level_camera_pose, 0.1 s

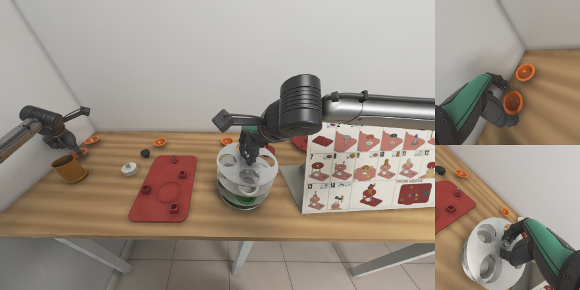R 84 280 286, 0 100 0, -11 0 99, 18, tips 14 30 124, 25 64 126, 6 63 125, -10 43 56, -22 42 51. L -587 401 450, -2 100 1, 82 2 -58, 65, tips 15 -7 124, 23 -86 125, 7 -87 125, -10 -40 66, -22 -39 59. Base. Head 0 32. Camera 438, 0 64 77, 100 0 0
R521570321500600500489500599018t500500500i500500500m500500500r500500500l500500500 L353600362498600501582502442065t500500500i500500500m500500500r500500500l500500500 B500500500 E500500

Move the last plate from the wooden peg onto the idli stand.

R521570321500600500489500599020i500502500m500502500 L353603362499600501582501442065m500499500r500500499l501500500
